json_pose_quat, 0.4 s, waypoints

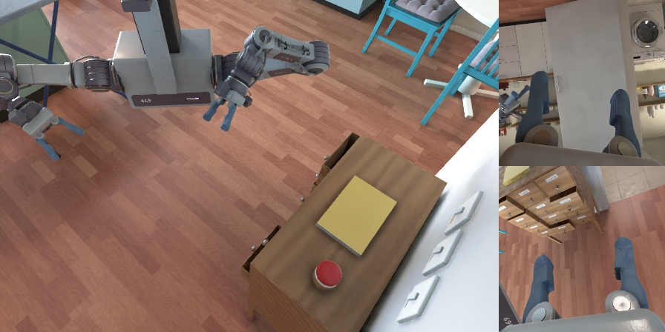R 365 -222 194, 44 68 -59, 74 -64 -19, 72. L 314 159 194, 65 -54 -53, 75 57 34, 72. Base. Camera 897 195 836, -56 5 -83, 8 100 1
{"right": {"position": [0.365, -0.222, 0.194], "rotation": [0.263, -0.827, -0.332, -0.369], "gripper": 0.072}, "left": {"position": [0.314, 0.159, 0.194], "rotation": [0.480, 0.459, 0.745, -0.067], "gripper": 0.072}, "base": [0.000, 0.000, 0.000]}

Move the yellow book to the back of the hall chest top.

{"right": {"position": [0.365, -0.221, 0.194]}, "left": {"position": [0.313, 0.159, 0.194], "rotation": [0.481, 0.459, 0.744, -0.067]}, "base": [0.008, 0.004, -0.116]}
